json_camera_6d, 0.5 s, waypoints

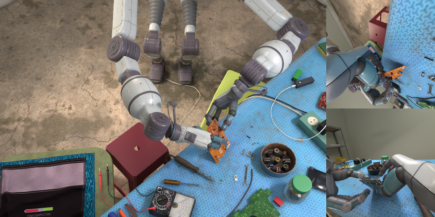R 209 119 1515, 67 14 73, 65 36 -67, 21, tips 22 34 152, 29 91 154, 6 59 154. L 223 71 1549, -29 90 -32, 69 -3 -72, 25, tips 22 -35 153, 30 -80 155, 6 -80 155. Camera 1397, 0 -56 -83
{"right": {"position": [0.209, 0.119, 1.515], "rotation": [0.356, -0.922, -0.150, 0.652, 0.361, -0.667], "gripper": 0.021, "thumb": [0.022, 0.034, 0.152], "index": [0.029, 0.091, 0.154], "middle": [0.006, 0.059, 0.154]}, "left": {"position": [0.223, 0.071, 1.549], "rotation": [0.662, 0.432, 0.613, 0.689, -0.029, -0.724], "gripper": 0.025, "thumb": [0.022, -0.035, 0.153], "index": [0.030, -0.080, 0.155], "middle": [0.006, -0.080, 0.155]}}

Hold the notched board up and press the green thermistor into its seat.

{"right": {"position": [0.209, 0.120, 1.515], "rotation": [0.357, -0.922, -0.151, 0.652, 0.361, -0.667], "gripper": 0.019, "thumb": [0.022, 0.035, 0.152], "index": [0.029, 0.091, 0.154], "middle": [0.006, 0.057, 0.153]}, "left": {"position": [0.221, 0.075, 1.547], "rotation": [0.661, 0.431, 0.614, 0.691, -0.029, -0.723], "gripper": 0.025, "thumb": [0.021, -0.034, 0.153], "index": [0.030, -0.080, 0.155], "middle": [0.006, -0.080, 0.154]}}
